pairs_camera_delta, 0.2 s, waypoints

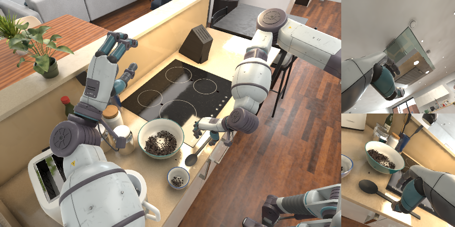R 162 120 958, -2 62 78, -78 -50 37, 49, tips 21 23 153, 30 93 155, 6 92 155. L -105 -151 533, 41 -61 67, -2 73 68, 46, tips 21 -24 153, 30 -91 154, 6 -92 154. Camera 861, 0 -66 -75

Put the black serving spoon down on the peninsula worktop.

R: position x=+0 y=-31 z=-34 rotation rx=+0.0 ry=+0.2 rz=-0.1 grip=-1 thumb thumb_x=+0 thumb_y=+0 thumb_z=+0 index index_x=+0 index_y=-1 index_z=+0 middle middle_x=+0 middle_y=+0 middle_z=+0 | L: position x=+0 y=+0 z=+1 grip=+1 thumb thumb_x=+0 thumb_y=+0 thumb_z=+0 index index_x=+0 index_y=+0 index_z=+0 middle middle_x=-1 middle_y=+1 middle_z=+0
